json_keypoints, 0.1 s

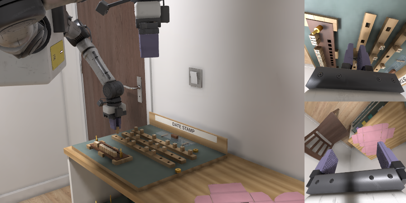R 365 -367 1400, 0 0 -100, 0 100 0, 94. L 228 468 942, -1 0 -100, 83 55 -1, 13. Base. Camera 332 -1241 1513, 4 96 -26, 100 -5 -4
{"right": {"points": [364.6, -367.0, 1520.3, 364.6, -424.0, 1400.3, 364.7, -310.0, 1400.3]}, "left": {"points": [228.8, 468.2, 1062.4, 241.6, 477.5, 942.3, 214.1, 459.2, 942.5]}, "base": [0.0, 0.0, 0.000]}

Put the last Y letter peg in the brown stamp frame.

{"right": {"points": [364.6, -367.1, 1520.5, 364.6, -424.2, 1400.6, 364.7, -310.2, 1400.5]}, "left": {"points": [238.7, 412.1, 1061.8, 246.1, 417.6, 941.7, 229.4, 406.5, 941.9]}, "base": [0.1, -0.1, 0.000]}
